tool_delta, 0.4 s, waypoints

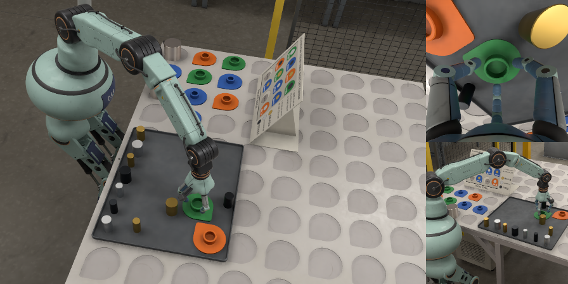R 41 1251 867, 0 100 0, -40 0 92, 63, tips 0 -40 146, 34 20 147, -35 20 146. Base. Camera 1292, 5 74 67, 100 -7 0

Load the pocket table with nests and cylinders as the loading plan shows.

R499500514500500500489t500506500i494497500m506497500 B500500500
